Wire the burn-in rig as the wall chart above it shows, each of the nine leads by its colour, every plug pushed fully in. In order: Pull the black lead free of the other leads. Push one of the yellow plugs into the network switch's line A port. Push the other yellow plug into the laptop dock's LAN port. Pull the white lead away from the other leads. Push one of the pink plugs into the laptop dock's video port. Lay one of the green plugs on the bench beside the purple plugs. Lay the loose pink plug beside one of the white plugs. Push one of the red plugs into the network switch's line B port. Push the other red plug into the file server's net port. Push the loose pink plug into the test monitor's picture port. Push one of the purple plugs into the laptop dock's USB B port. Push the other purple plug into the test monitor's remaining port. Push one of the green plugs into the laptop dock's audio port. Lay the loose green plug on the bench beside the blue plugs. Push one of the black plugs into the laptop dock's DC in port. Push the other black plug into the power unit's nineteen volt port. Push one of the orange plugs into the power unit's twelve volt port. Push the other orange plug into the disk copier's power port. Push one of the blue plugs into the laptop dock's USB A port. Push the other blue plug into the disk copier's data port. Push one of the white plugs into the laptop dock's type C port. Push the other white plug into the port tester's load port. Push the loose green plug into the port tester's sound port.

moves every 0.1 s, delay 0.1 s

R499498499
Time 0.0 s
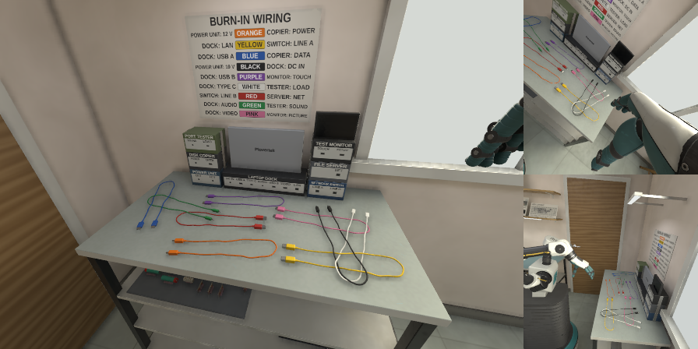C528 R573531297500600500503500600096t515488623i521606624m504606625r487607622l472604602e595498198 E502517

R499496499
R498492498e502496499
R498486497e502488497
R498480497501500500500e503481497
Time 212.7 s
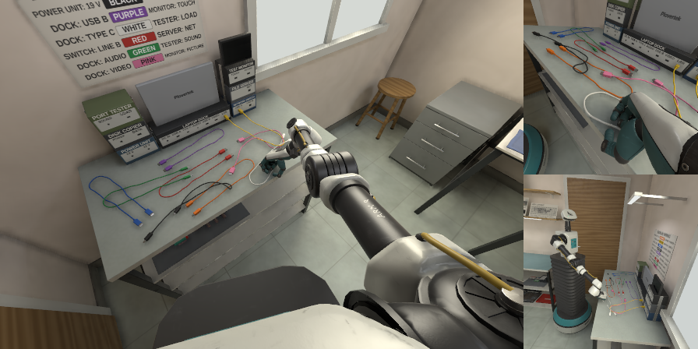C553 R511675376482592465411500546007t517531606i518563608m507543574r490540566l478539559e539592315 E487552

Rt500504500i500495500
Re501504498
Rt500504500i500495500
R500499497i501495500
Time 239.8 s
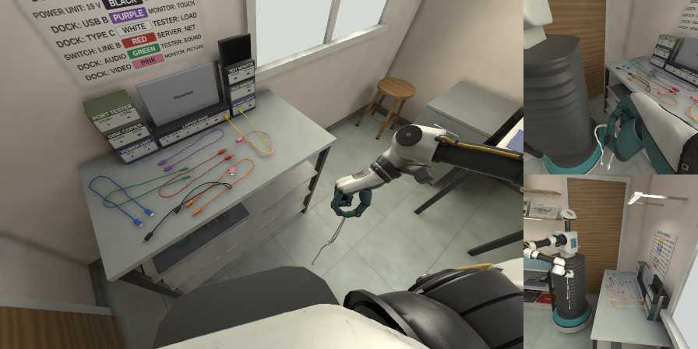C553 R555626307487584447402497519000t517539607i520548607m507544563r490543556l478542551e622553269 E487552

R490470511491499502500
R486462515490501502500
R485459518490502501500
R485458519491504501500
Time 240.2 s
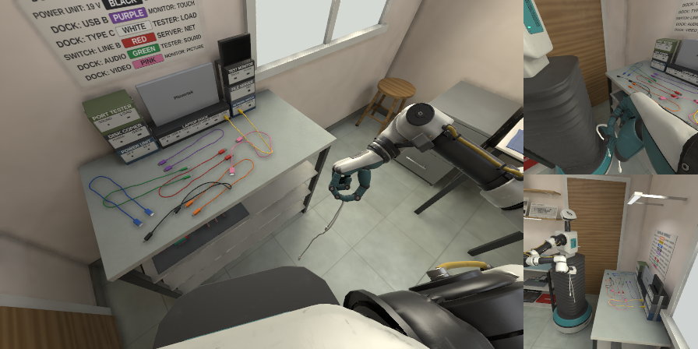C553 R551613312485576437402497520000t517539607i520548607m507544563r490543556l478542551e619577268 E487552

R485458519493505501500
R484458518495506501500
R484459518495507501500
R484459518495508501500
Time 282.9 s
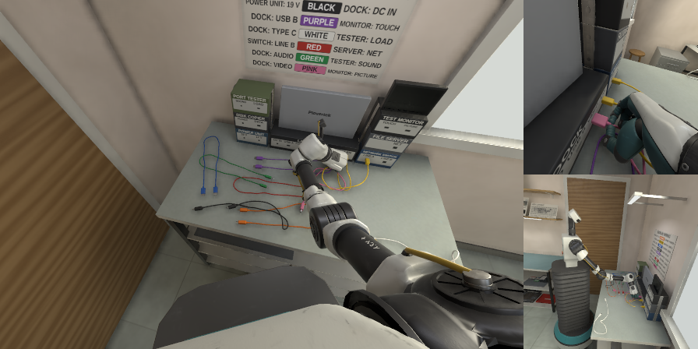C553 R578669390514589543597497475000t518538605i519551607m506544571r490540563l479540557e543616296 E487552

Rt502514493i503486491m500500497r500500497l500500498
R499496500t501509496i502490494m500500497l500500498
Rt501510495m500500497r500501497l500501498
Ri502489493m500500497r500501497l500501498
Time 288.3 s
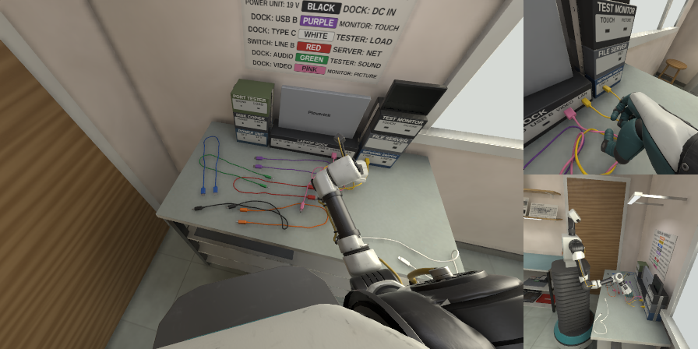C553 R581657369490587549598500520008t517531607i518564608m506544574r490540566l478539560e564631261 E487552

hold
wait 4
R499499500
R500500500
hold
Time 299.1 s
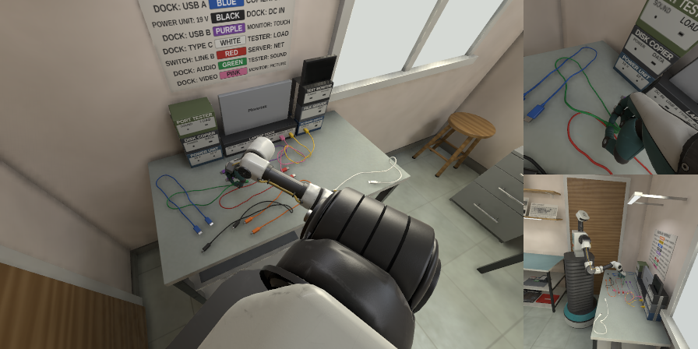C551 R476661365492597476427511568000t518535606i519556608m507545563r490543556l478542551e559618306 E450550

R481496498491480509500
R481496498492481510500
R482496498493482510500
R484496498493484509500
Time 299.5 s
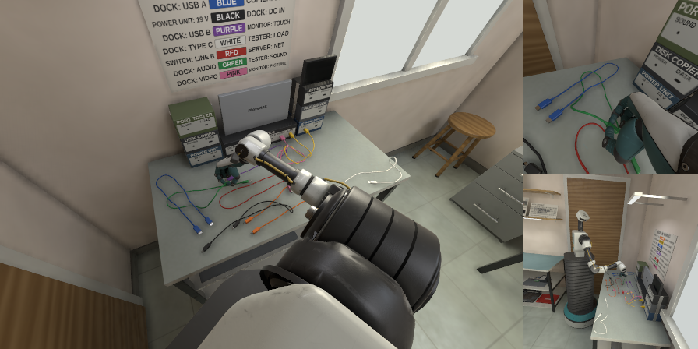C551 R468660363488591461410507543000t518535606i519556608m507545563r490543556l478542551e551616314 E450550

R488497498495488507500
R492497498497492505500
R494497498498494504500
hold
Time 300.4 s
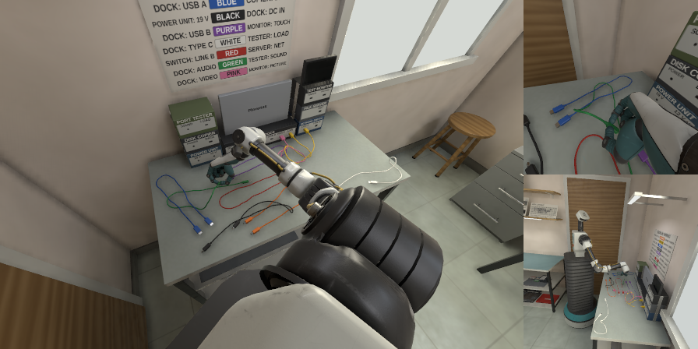C551 R463659363487587452403499525000t518535606i519556608m507545563r490543556l478542551e542615318 E450550

B512520499
B517529498
B517528498
B511518499
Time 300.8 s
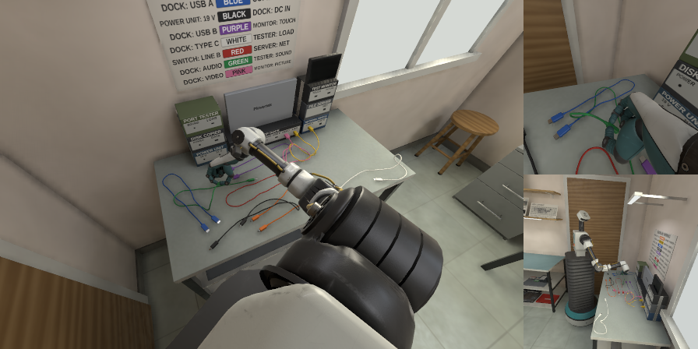C551 R462659362487587452403499526000t518535606i519556608m507545563r490543556l478542551e542616318 E450550

hold
R509500503499500501500
hold
hold
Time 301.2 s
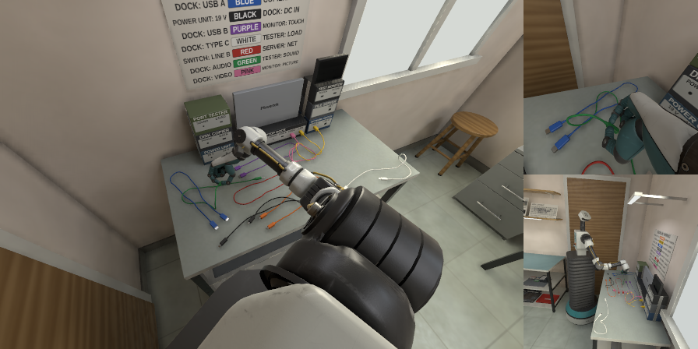C551 R464659363487587452403499525000t518535606i519556608m507545563r490543556l478542551e543615318 E450550

hold
R494497497
hold
hold
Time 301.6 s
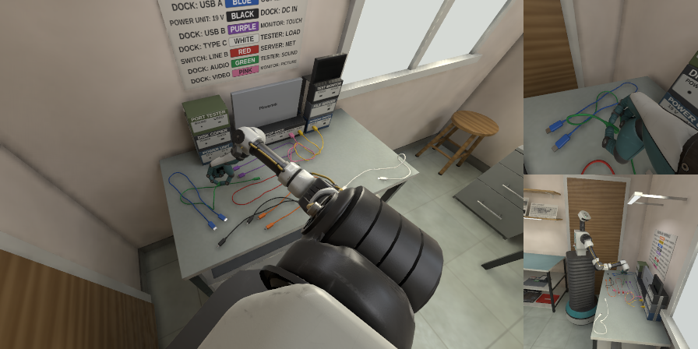C551 R463659363487587452403500525000t518535606i519556608m507545563r490543556l478542551e542615318 E450550

hold
hold
hold
R498500501503498500500
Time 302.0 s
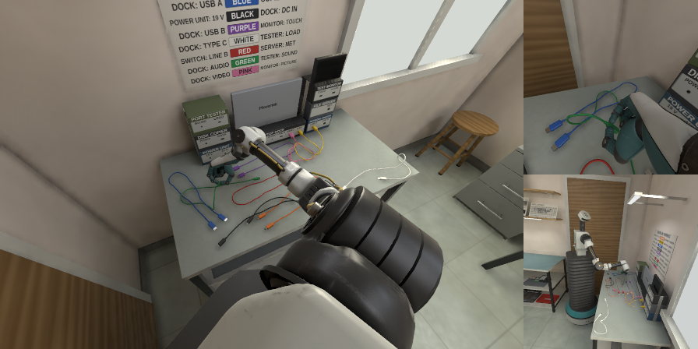C551 R463659363487587452403499525000t518535606i519556608m507545563r490543556l478542551e541615318 E450550

R497502504506495500500
R497505508509492500500
R496508511513490500500
R495510514516488499500
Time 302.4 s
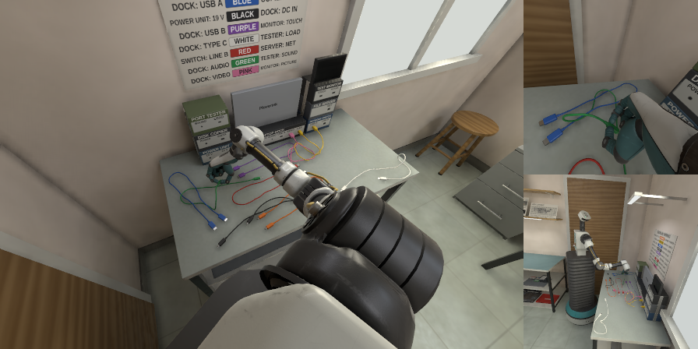C551 R462661366490591459402497517000t518535606i519556608m507545563r490543556l478542551e538616319 E450550

R495512517518486499500
R494513517518486499500t502520488i504481485
R494515517517487499500
R495516516515489499500
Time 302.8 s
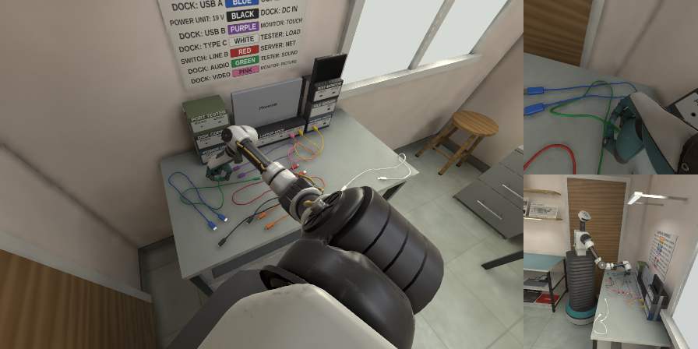C551 R460667374497598482400497496000t518535606i519556608m507545563r490543556l478542551e528616319 E450550

R496516513513491499500
R498513510510493499500
R499509507507496499500t502515491i503485489
R499503503t501505498i501494497
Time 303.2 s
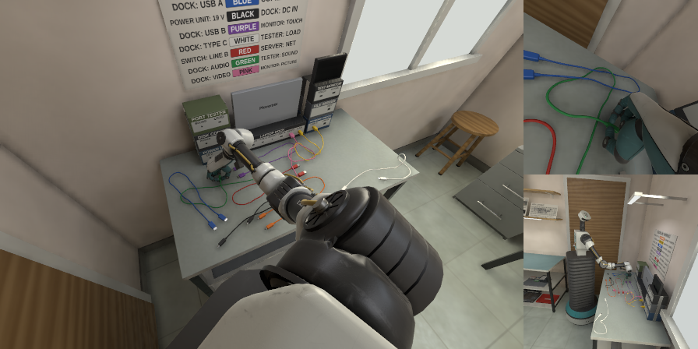C551 R459674381500600498401500484000t518535606i519556608m507545563r490543556l478542551e521616319 E450550

Rt500499500i500501500
Rt500497500i500503500
Rt500495501i499506500
Rt500494500i499508499m500499505r500498504l500498504
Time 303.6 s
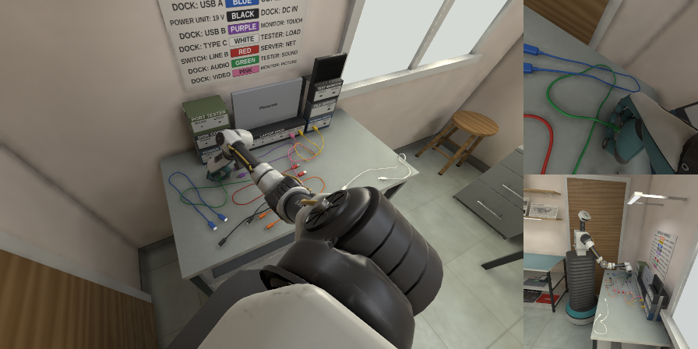C551 R459675381500600500401500483004t517533606i519558608m507545563r490543556l478542551e519616319 E450550

Rt500496500i499505500m500499506l500499503
Rt500500499m500500506r500498507l501498506
Rm500500506r500500504l501499503
Rm500500505r500500504l500500503
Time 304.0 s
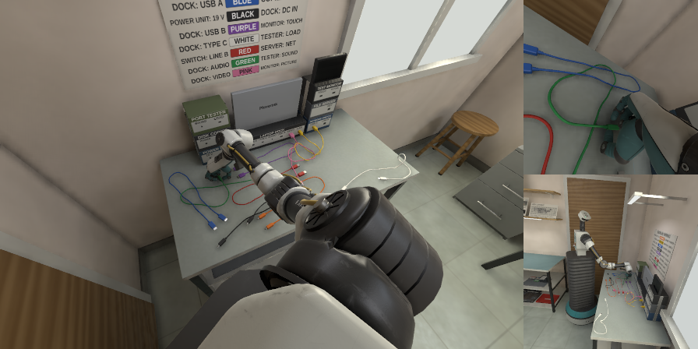C551 R459675381500600500401500483010t517529606i518564608m507544569r490541562l478540556e519616319 E450550

Rt500501500l500500502
R500495499r500500502l500499502
R500491500r500500502l500500501
R500487504m500500501l501500501
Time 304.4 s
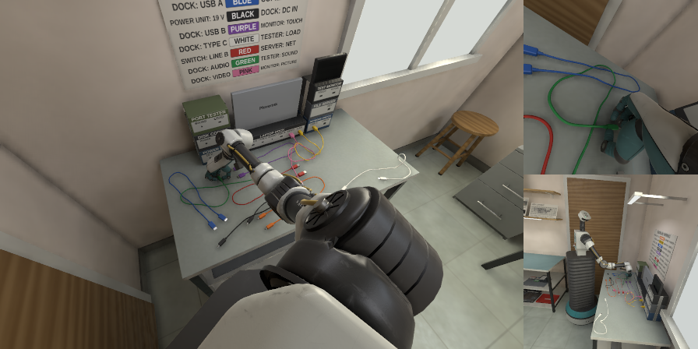C551 R458674381500600500401500483009t517530606i518564608m507544573r490541565l478539558e519616319 E450550

R499486508r500499501
R498486511
R498487510
R499491506
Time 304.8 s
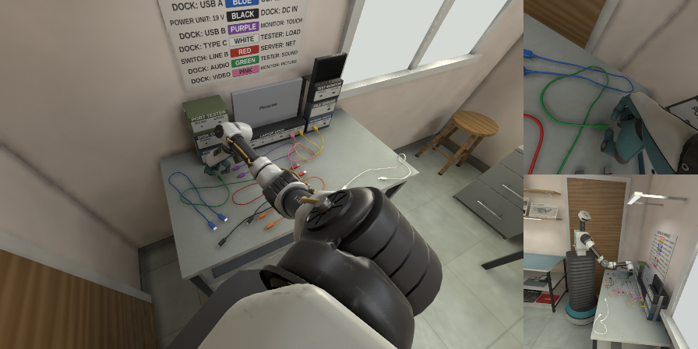C551 R458670385500600500401500483009t517531606i518564608m507544574r490540566l479539559e518613322 E450550

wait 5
R500498498
hold
hold
hold
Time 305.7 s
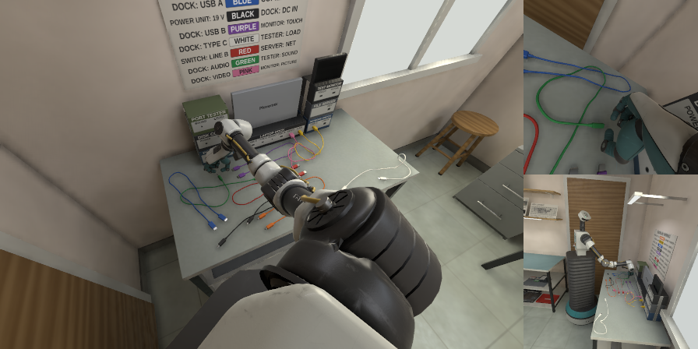C551 R458668386500600500401500483009t517531606i518564608m507544574r490540566l479539559e517612323 E450550

R504490498499499500500t499495501i499504500
R509483498497498500500
R521478499495497500500t500496500
R533477499493496500500i500501499
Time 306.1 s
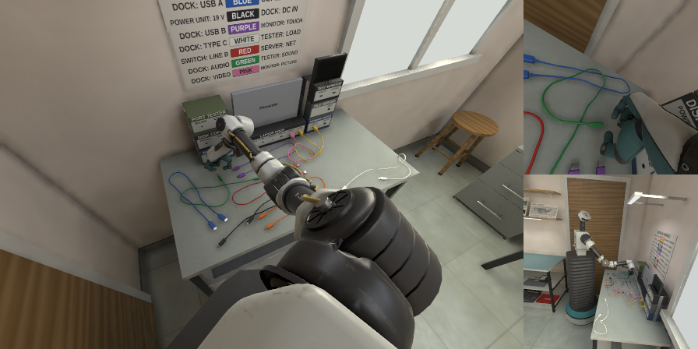C551 R460664386500600497402500481014t517526607i517568608m507544574r490540566l479539559e519611324 E450550

R549480500492495499500
R559486499492495498500
R564490499492496498500
R564494498493497498500
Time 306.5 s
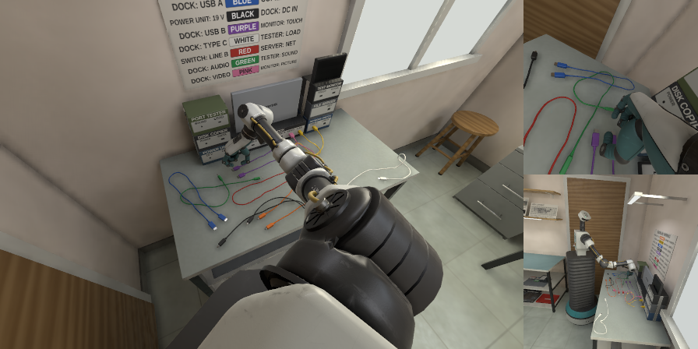C551 R481658386503599487403499475015t517526606i517568607m507544574r490540566l479539559e533606329 E450550

R565497497494497498500
R565499496494498498500
R565501496495499498500
R563503495496499498500
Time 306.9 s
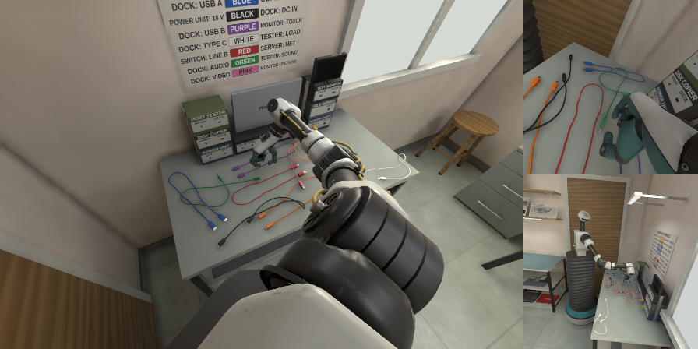C551 R509657385506597478404499472015t517526606i517568607m507544574r490540566l479539559e549598331 E450550

R561507493496499499500
R558511490497499499500
R547516487498500499500
R532518487498500499500
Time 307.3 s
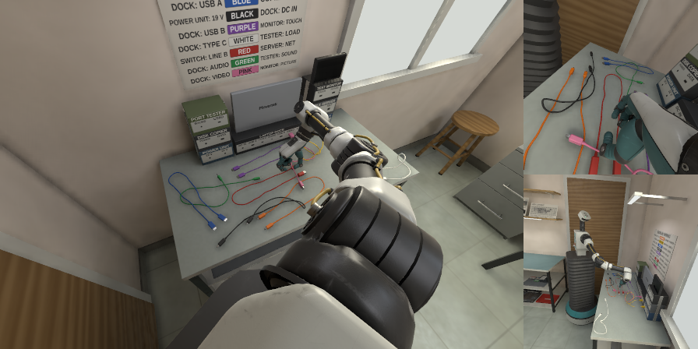C551 R534662382508596474404499470015t517526606i517568607m507544574r490540566l479539559e559592330 E450550

R519515488
R509511490
R504505493500500499500
hold
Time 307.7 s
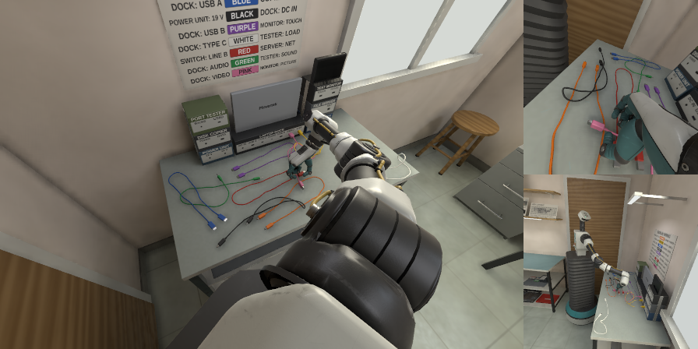C551 R542668379508596472404499471015t517526606i517568607m507544574r490540566l479539559e561593329 E450550

hold
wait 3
R498497497
hold
hold
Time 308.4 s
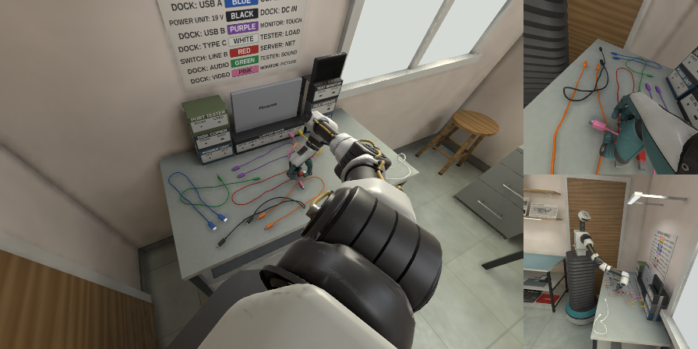C551 R542669378508596472404500471015t517526606i517568607m507544574r490540566l479539559e561593329 E450550

hold
R503503489500498500500
R506507482500495500500
R506509483
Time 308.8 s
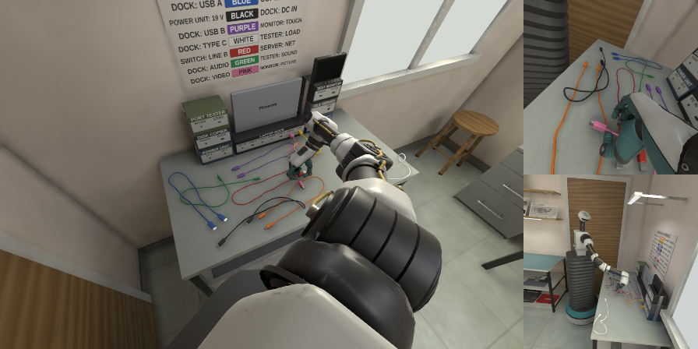C551 R542669377509596472405500469015t517526606i517568607m507544574r490540566l479539559e563593328 E450550

R502507491500498500500
R500506496
R499503498
R499501498
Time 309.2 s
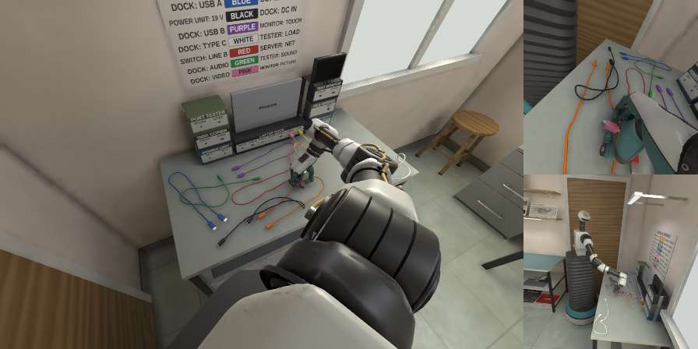C551 R544673373510595472406499466015t517526606i517568607m507544574r490540566l479539559e564595326 E450550

hold
hold
Rt500505500i500495500
hold
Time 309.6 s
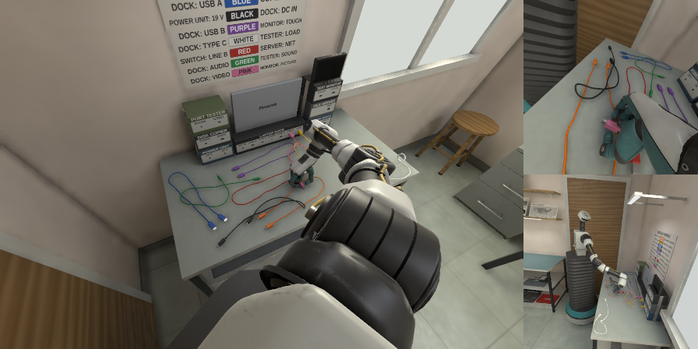C551 R544674373510595472406500466015t517526606i517568607m507544574r490540566l479539559e564595326 E450550

hold
Ri500495500
Rt500501500
Rt500502500i500495500
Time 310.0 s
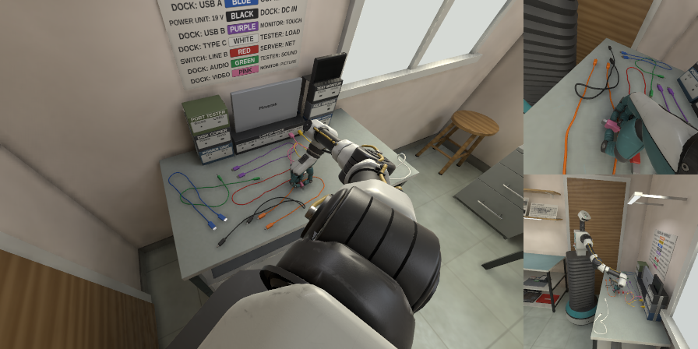C551 R544674373510595472406500466007t517531606i518562608m507544574r490540566l479539559e564595326 E450550

Rt500503500i500495500
Rt500504500i500495500
Ri500495500
Rt501502498i501497498
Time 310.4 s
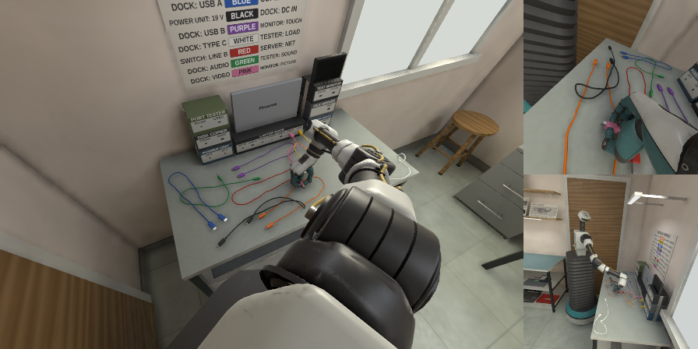C551 R544674373510595472406500466002t517534607i518557608m507544574r490540566l479539559e564595326 E450550

Rt501510494i502490493m500500497r500500498l500500498
Rt503517489i504484488r500500497
Rt502520488i504482487m500500497r500500497l500500497
Rt503521487i505480486m500500497r500500497
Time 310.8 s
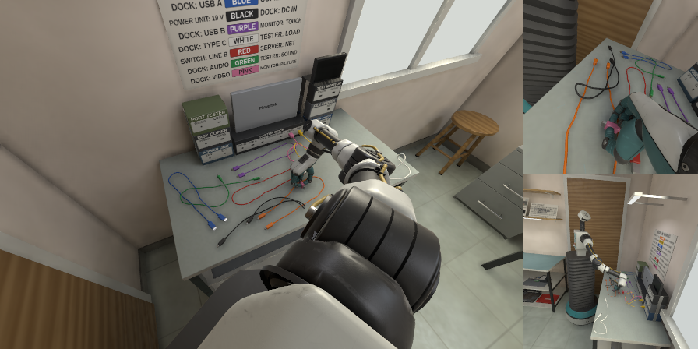C551 R544674373510595472406500466001t518534606i519556608m507544572r490540564l479539557e564595326 E450550

R499497498t502521487m500500497r500500497l501501498
R499495498m500500497r500500497l501501498
R499494498m500500497r500500497l500501498
R499491498
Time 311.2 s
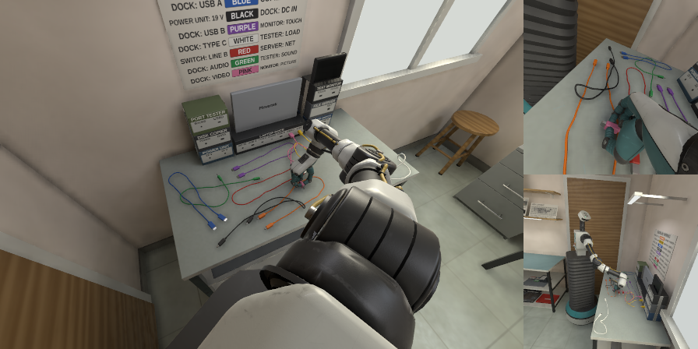C551 R544674373510595472406500466001t518534607i519556608m507544568r490540560l479540554e564595326 E450550

R499490498m500500497r500501497l500500498
R500492499
Rm500500497l500501498
R499497498m500501498r499501499
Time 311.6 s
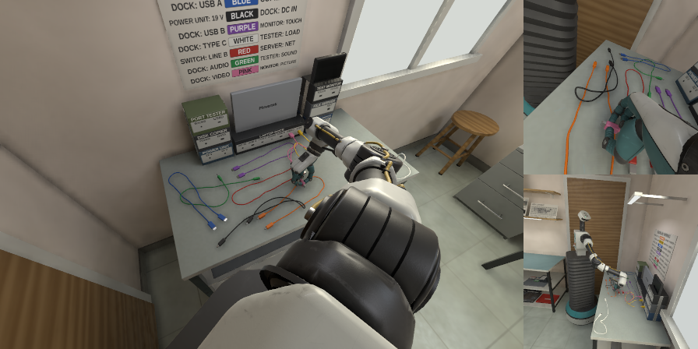C551 R544671373510595472406500466001t518534607i519556608m507544565r491541557l479540552e566593326 E450550

hold
hold
R498493499498502499500r500502499
R497487500496504499500
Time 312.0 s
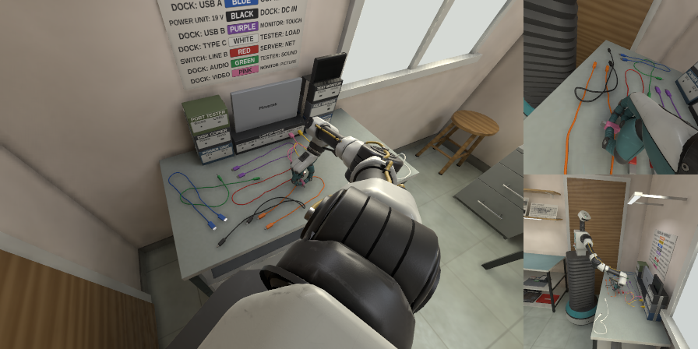C551 R544671373510595472406500466001t518534607i519556608m507545563r490542556l478542551e566592326 E450550

R494482503493507498500
R490479505490509497500
R487479506490510497500
R488481506491509497500
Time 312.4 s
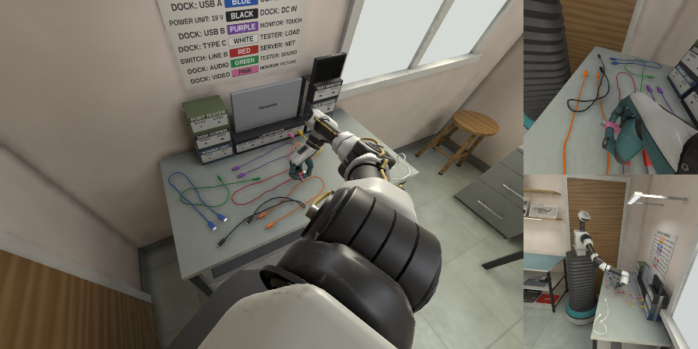C551 R541664375509591460403499477001t518534607i519556608m507545563r490543556l478542551e563592328 E450550

R492485504493507498500
R494489501496505499500
R497494499
R499496498500501499500
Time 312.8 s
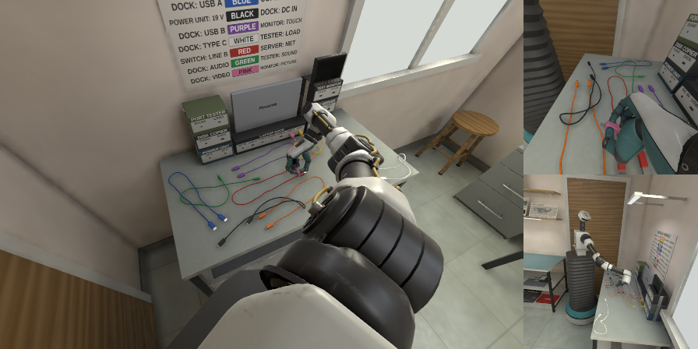C551 R538659377507587451401500486001t518534607i519556608m507545563r490543556l478542551e558592331 E450550

hold
hold
hold
B498496500
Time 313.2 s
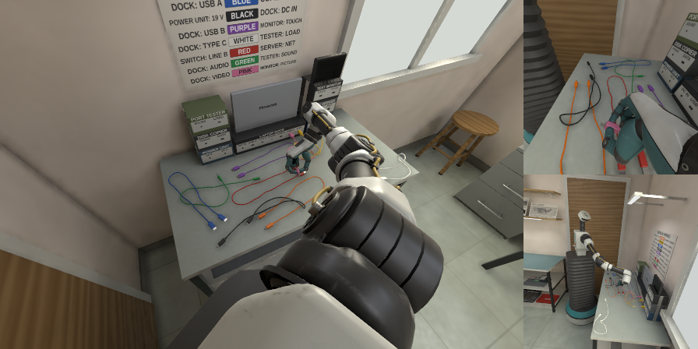C551 R538659377507587451401501486001t518534607i519556608m507545563r490543556l478542551e557592332 E450550

B495489500
B491481500
B487475499
B485471499
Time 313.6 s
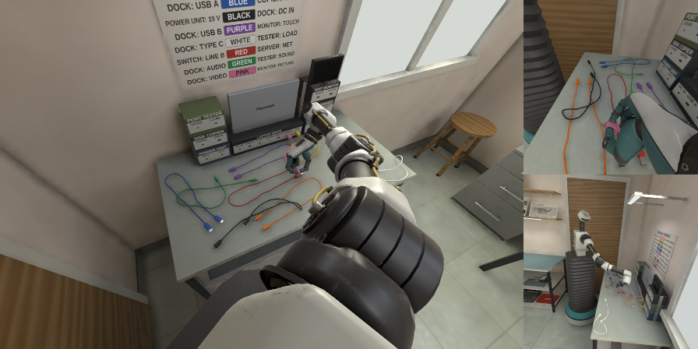C551 R539659377508587451401501486001t518534607i519556608m507545563r490543556l478542551e557592332 E450550

B485469499
R499497497500500500500 B485470499
R497497497 B487473499
B489478500
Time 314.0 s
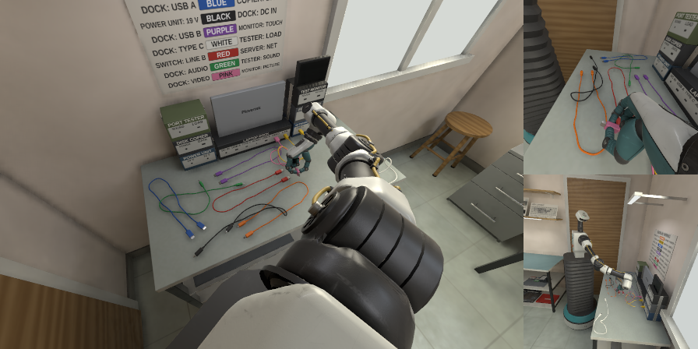C551 R538659376507587451401500486001t518534607i518556608m507545563r490543556l478542551e555592331 E450550

B492485500
B496493500
hold
hold
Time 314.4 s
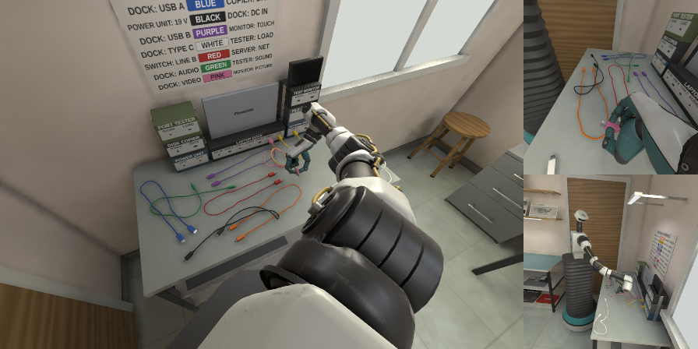C551 R537659376507587451401500486001t517534607i518556608m507545563r490543556l478542551e556591331 E450550

hold
hold
hold
R506503496502500500500
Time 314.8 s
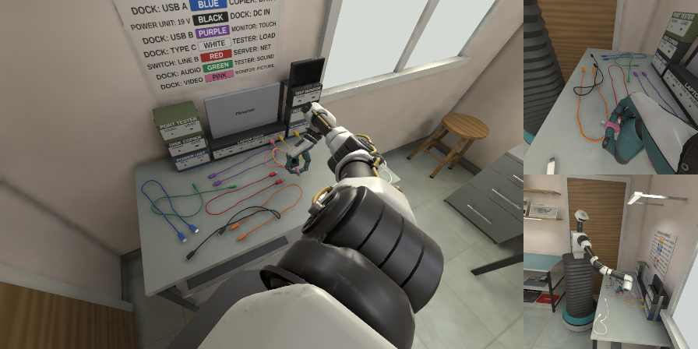C551 R538659377507587451401501486001t518534607i518556608m507545563r490543556l478542551e558592332 E450550

R511509494505499501500
R519517492508499501500
R525523490510499502500
R526524489510498502500
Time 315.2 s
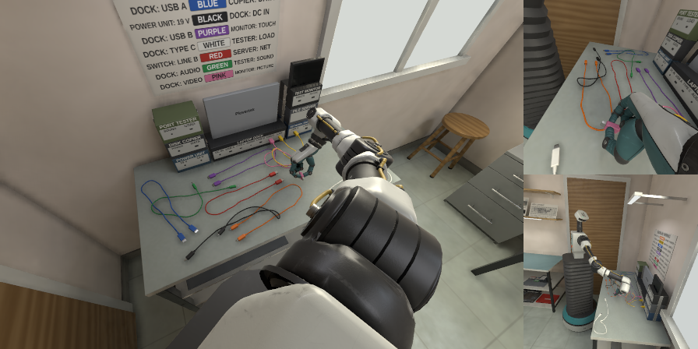C551 R544665375507591458401500485001t517534606i518556608m507545563r490543556l478542551e562591329 E450550

R522521490510498502500
R515515491508499501500
R509510491505499500500t502516491i504484489
R503504494t500506498i501494497
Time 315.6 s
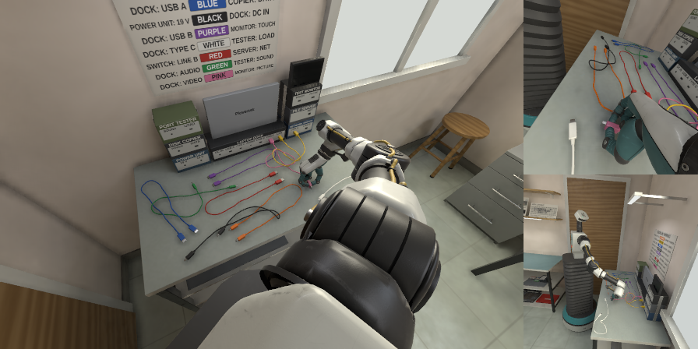C551 R552674372505595470401500483001t517535606i518556608m507545563r490543556l478542551e569591325 E450550

R501502495500500500500t500499500i500501500
Rt500496500i499503500
Rt501494500i500505500
Rt500489500i499513499m500499505r500498504l500499501
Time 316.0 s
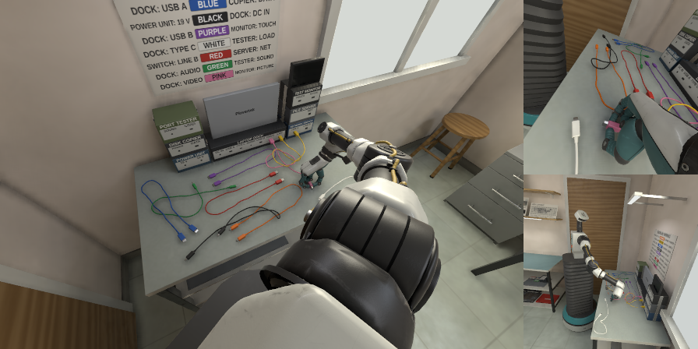C551 R553675372505595471402500483005t517532606i518558608m507545563r490543556l478542551e571590324 E450550

Rt500493500i499510499m500500505r500499503l500498505
Rt500497501m500497508r500498507l500499504
Rt500501500m499499510r500500504l500499503
Rm499500509r500500504l500500502
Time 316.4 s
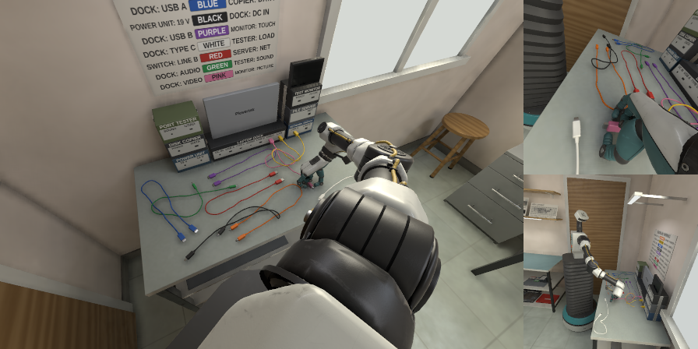C551 R553675372505596471402500483017t517524607i517569607m507543568r490541561l478540555e571590325 E450550

R499499498m499502509r500500502
R499497498i500499500r500500502l501500502
R498493499m500502507
R497490503m500502506r500499501l500500502
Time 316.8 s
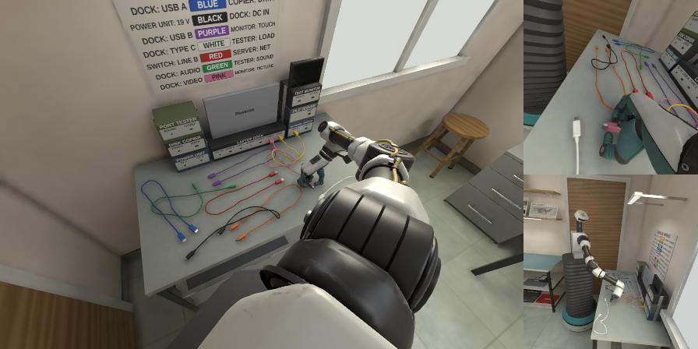C551 R553674372505596471402500483016t517525606i517569607m506543576r490541564l478540558e571590325 E450550

R496487507r500499501l500500502
R496485509m500500499r500499501
R497486509
R497490505m500499498
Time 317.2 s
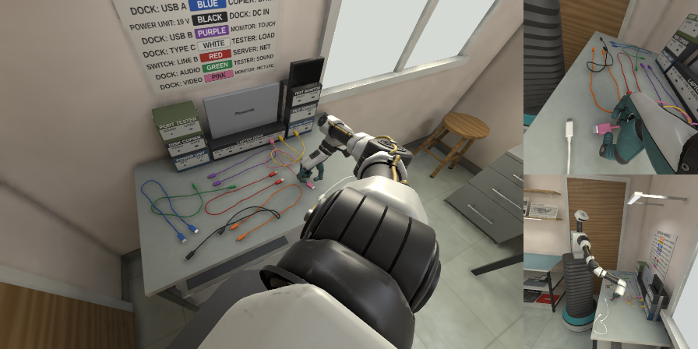C551 R552670376505595471402500483016t517525606i517568607m506544579r490540566l478539560e570588326 E450550

R498495500m500499498
Rm500499498
Rm500500498
R498497497t500501500m500500498
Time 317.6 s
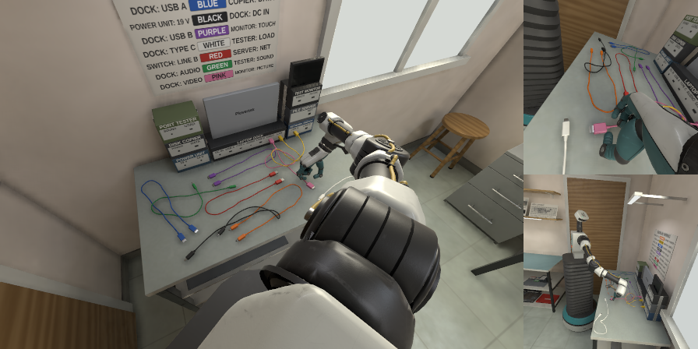C551 R552668377505595470402500483016t517525606i517568607m506543576r490540566l478539560e568588327 E450550

R497491496499500500500t500505499i500496499m500500497r500500499l501500499
R494484494498499499500t500502500i500498500m500500499r500500501l501500500
R486479489496499498500t501506498i501494498m500500498r500500499l500500499
R476478481493499498500t500499501i500500501m500500501r500500501l500499500
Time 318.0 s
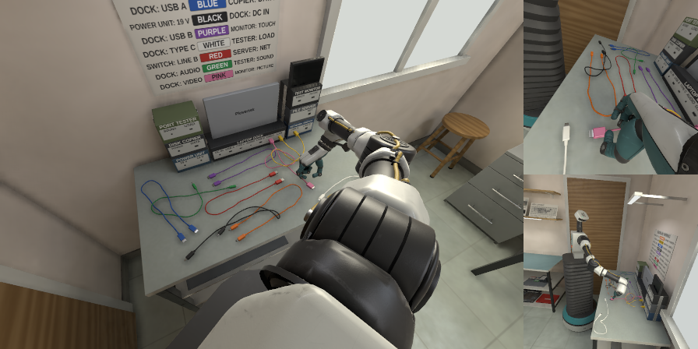C551 R550665376506595468402500482011t517528606i517566607m506543574r490540566l479539559e571586327 E450550

R466483472492499498500t501504499i501495499m500500499r500500499l500500499
R459488466492500499500t500498501i500502501m500500501r500500501l500500501
R455493462493501499500
R455496462494502499500i499503501
